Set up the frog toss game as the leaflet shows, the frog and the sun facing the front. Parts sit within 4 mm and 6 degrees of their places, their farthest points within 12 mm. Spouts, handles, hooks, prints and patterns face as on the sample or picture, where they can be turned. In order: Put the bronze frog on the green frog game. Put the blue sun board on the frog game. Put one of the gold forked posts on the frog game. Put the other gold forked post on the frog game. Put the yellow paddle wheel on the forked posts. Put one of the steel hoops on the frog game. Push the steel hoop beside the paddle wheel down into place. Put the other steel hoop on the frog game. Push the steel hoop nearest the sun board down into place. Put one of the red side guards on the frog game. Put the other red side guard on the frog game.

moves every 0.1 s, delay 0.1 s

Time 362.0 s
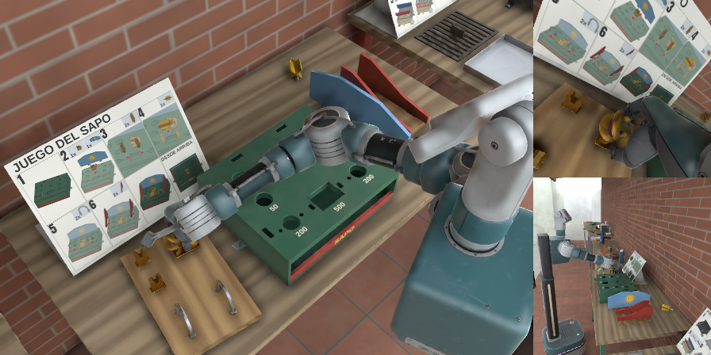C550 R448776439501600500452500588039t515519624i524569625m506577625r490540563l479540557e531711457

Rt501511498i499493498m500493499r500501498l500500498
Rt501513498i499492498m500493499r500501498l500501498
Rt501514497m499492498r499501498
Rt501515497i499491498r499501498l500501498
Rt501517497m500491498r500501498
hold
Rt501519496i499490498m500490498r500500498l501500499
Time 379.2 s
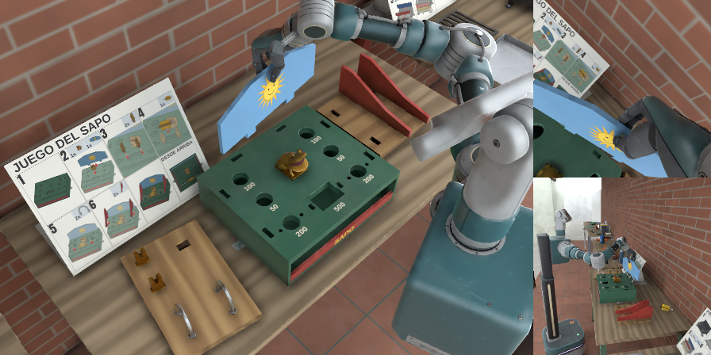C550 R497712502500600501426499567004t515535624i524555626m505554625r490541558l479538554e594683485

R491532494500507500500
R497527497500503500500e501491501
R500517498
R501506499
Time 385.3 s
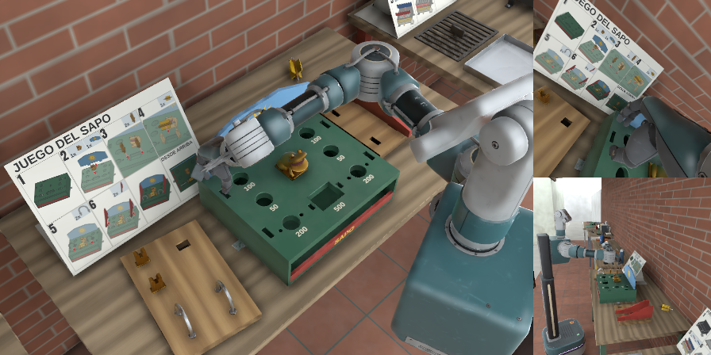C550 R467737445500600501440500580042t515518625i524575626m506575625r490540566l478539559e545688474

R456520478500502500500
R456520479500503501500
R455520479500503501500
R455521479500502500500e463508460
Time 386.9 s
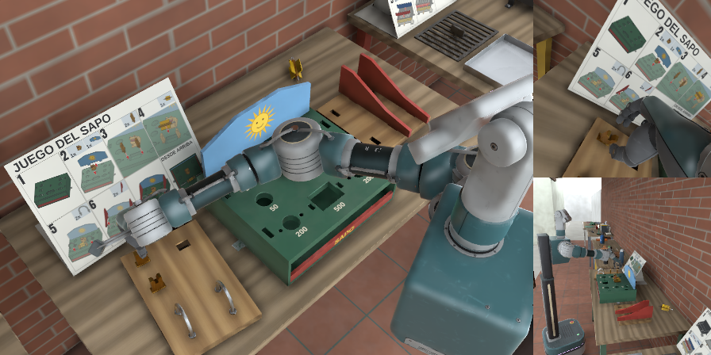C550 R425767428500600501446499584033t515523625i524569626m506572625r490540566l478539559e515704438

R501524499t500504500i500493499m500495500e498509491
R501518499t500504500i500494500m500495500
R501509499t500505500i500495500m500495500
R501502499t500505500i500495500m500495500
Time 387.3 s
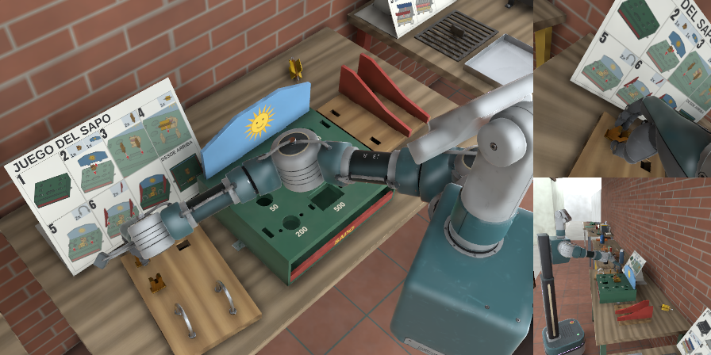C550 R425777427500600501446499584021t515527625i524561626m506565625r490540566l478539559e515707435

Rt500505500i500494500m500495500
Rt500505500i500495500m500495500
Rt500505500i500494500m500495500
Rt500500499i500499500m500495500
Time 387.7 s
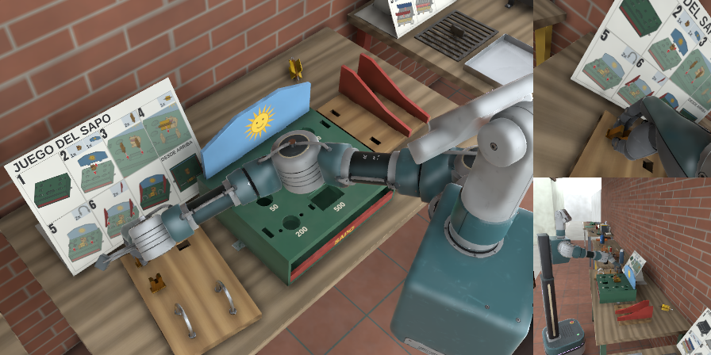C550 R425777428500600501446499584010t515532625i524556626m506559626r490540566l478539559e515707435

Rt500500499i499500499m500494500
Rt500508498i499495498m500498498
Rt501516496i498491497m500497497r500500498l501501498
Rt502522493i498488496m499494496r500500497
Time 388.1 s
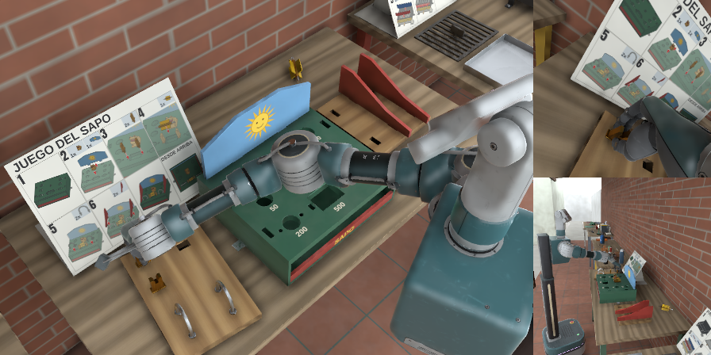C550 R425777428500600501446499584008t515532625i524555626m507556625r490540566l478539559e515707435

Rt502521493m499491496r500500497l501501497
Rt503520493r500500497
Rr500500497l500500498
Rr500500497l500500498
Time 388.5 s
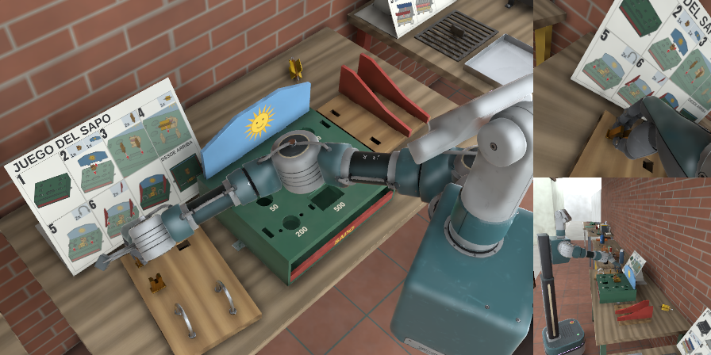C550 R425777428500600501446499584007t514534624i525555626m506557625r490540562l479540556e515707435

R500498499
R500492499r500501497l500501498
R501484499
R502476499
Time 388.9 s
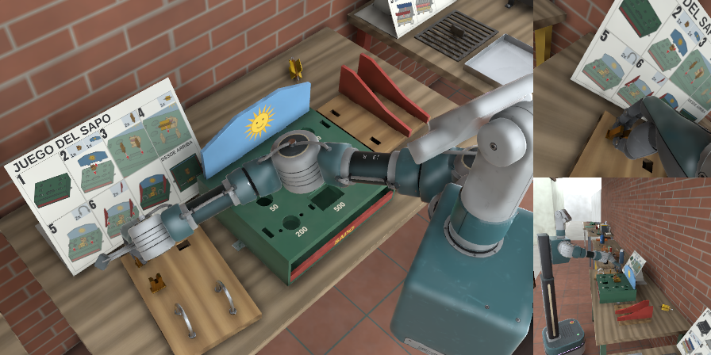C550 R425775427500600501446499584007t514534625i525554626m506557625r490541558l479541553e515705436

R504469500500499500500t504521493r499501498l500501498
R511462502500495500500
R519458504500490500500e514478534
R528467506500486500500i496488496r500502499
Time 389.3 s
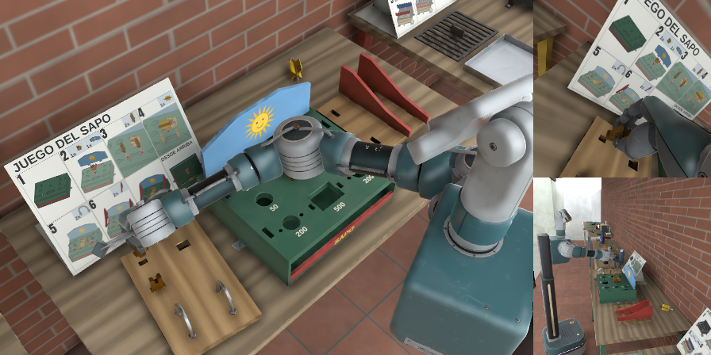C550 R428761428500600501442499581007t515534625i525555626m506557625r490542556l478542551e518698446

R535479507500483500500
R538489507500482499500
R538491507500481499500
R537492507500481500500e538494534
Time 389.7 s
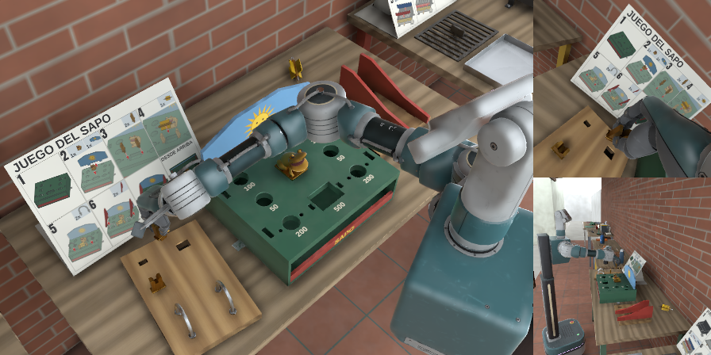C550 R443752431500600501423499564007t515534625i524555627m506557625r490543556l478542551e533695464

R537492507499481500500e539492531
R537493507500481499500e540492528
R537493508500482499500e540493524
R537492507500482500500e544492523
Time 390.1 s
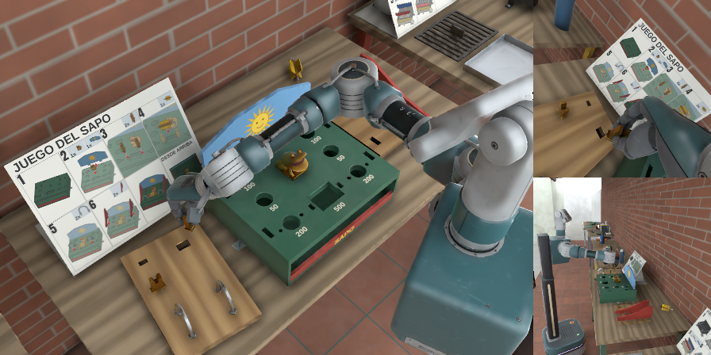C550 R460749435500600501408499540007t515534625i524555627m506557625r490543556l478542551e550691476

R537492507500482500500
R537492507500481499500
R537492507500481499500
R537493507499482500500
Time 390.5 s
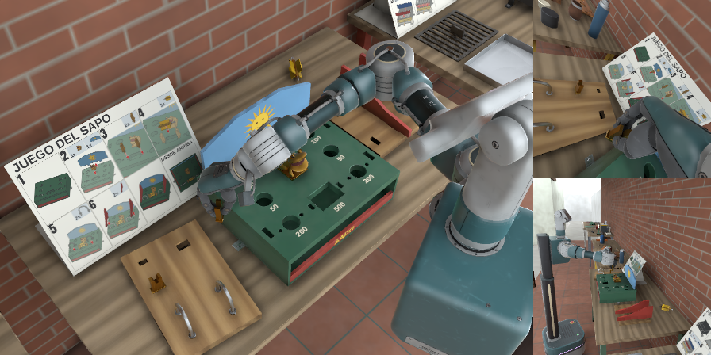C550 R476746438500600501401500513007t515534625i524555627m506557625r490543556l478542551e570688483

R537493507499482500500
R537492508500482500500
R537492507500481499500
R537493507500481499500
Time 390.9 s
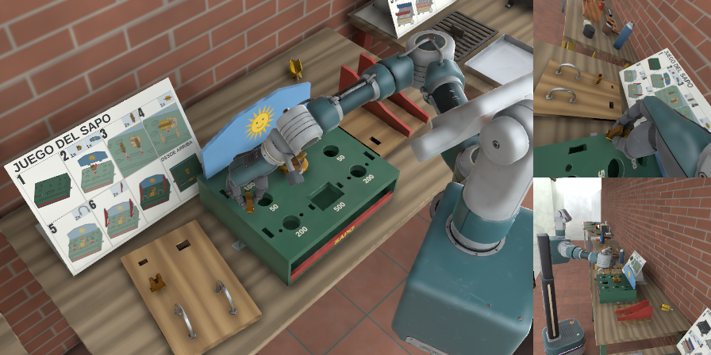C550 R492743442499600500401499486007t515534625i524555627m506557625r490543556l478542551e590685486

R537493507500481500500
R537492507500481500500
R537492507500481499500
R537494507500481499500
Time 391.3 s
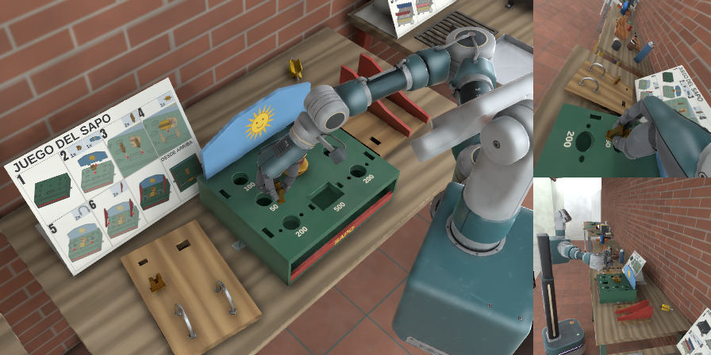C550 R508740445499600500409499459007t515534625i524555627m506557625r490543556l478542551e608683483

R536498507500482499500
R528510505500486499500
R518521503500490500500
R509523501
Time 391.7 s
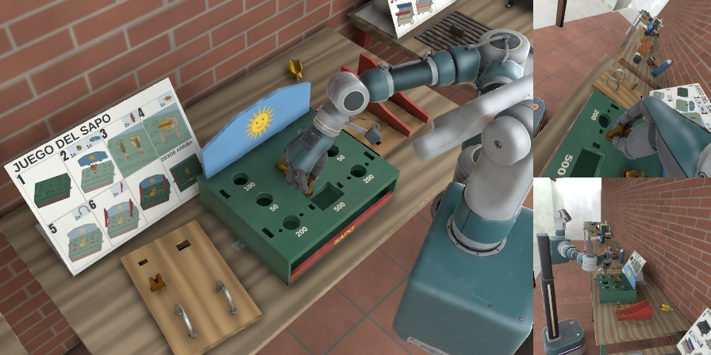C550 R522742448500600499421499439007t515534625i524555627m506557625r490543556l478542551e618683480

R503517499
R501508499
R501502498
hold
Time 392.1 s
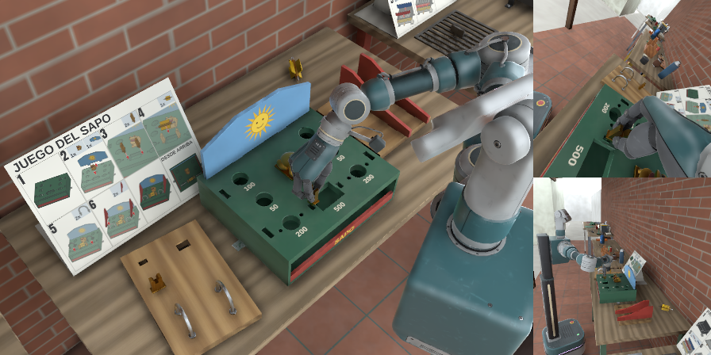C550 R523748448500600499422499437007t515534625i524555627m506557625r490543556l478542551e618684480

hold
R500499499500500499500
R500500499497502498500
R499502499495504498500
